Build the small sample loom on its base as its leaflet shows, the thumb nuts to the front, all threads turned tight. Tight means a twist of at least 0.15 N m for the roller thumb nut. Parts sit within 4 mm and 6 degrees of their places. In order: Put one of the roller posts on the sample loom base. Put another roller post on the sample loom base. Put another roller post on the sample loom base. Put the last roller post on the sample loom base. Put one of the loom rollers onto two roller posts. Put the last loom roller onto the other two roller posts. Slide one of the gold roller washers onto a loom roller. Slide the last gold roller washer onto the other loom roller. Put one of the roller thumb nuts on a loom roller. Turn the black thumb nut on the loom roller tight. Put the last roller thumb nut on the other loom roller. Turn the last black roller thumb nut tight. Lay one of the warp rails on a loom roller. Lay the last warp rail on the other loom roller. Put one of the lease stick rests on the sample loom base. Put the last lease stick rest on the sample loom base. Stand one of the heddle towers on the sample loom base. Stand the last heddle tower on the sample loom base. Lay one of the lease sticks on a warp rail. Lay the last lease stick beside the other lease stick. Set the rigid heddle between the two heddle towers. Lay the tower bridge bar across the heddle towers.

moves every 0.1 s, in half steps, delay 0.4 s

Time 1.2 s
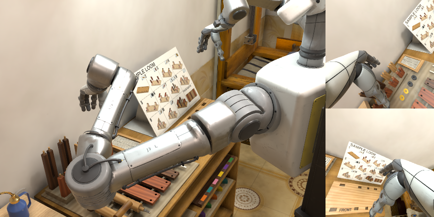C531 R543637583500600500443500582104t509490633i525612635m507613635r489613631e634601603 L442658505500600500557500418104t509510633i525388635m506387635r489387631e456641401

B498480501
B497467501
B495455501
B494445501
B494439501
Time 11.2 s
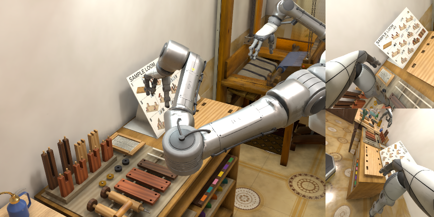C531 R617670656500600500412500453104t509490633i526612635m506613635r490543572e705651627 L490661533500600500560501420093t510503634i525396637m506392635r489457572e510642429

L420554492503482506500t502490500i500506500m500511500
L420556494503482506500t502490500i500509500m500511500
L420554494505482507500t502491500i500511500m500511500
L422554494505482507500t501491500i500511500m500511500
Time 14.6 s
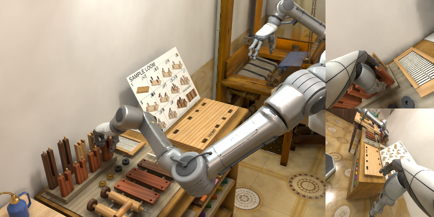C531 R617670656500600500412500453104t509490633i526612635m506613635r490543572e705651627 L440712531490599507585512448024t515469634i526430635m507429635r489457571e518672441

Lt501496500i500504500m500504500
Lt501496500i500504500m500504500
Lt500501500i500504500m500505500
Lt500498499i499500500m500501499
L502494498t501491497i499502499m500503498r500500498
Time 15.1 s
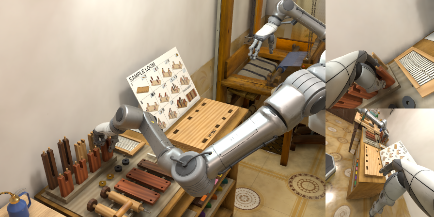C531 R617670656500600500412500453104t509490633i526612635m506613635r490543572e705651627 L440712531489599506584512448015t516465634i526433635m507433635r489457571e518671442

L502480498t502483495i499504498m500504497r500500497
L504462500t502482494i499507497m500507497r500500497
L509444505t501484495r500500497
L520434515500500498500t501485495i499508498r500500497
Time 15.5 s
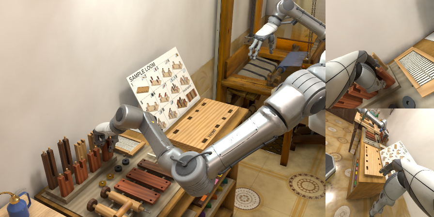C531 R617670656500600500412500453104t509490633i526612635m506613635r490543572e705651627 L440712530489599506584512448014t516465634i525435635m507435635r489457571e518671441

L541434527t501485495r500500497
L564442538t501485495r500499497
L583464547t501485495r500499497e498504520
L595486550t501485495r500499497
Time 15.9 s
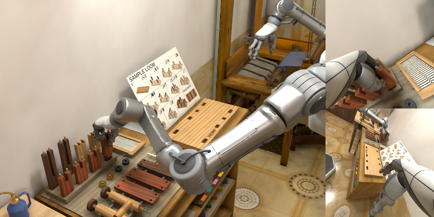C531 R617670656500600500412500453104t509490633i526612635m506613635r490543572e705651627 L441702532489599506584512448011t516462634i526435635m507435635r489457567e516667441

L599496551t501485495r500499497
L598498553t501485495
L596498556t501485495r500499498
L593500560t501485495r500498499
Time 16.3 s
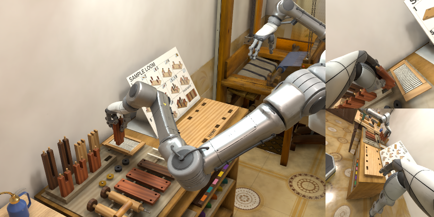C531 R617670656500600499412500453104t509490633i526612635m506613635r490543572e705651627 L457694541489599506585512448011t516462634i526435635m507435635r489455563e515668444

L591500566498500498500t501485495
L586498569t501485495e505520577
L581496575t501485495
L577496576500502498500t501485495
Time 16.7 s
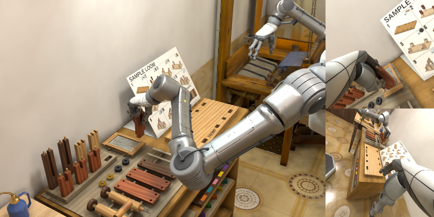C531 R617670656500600500412500453104t509490633i526612635m506613635r490543572e705651627 L477694553489599506585512448011t516462634i526435635m507435635r489454560e518675453

L573498580t501485495
L570498583500500498500t501485495
L568498585498500498500t501485495e520504599
L568498585t501485495e522498595
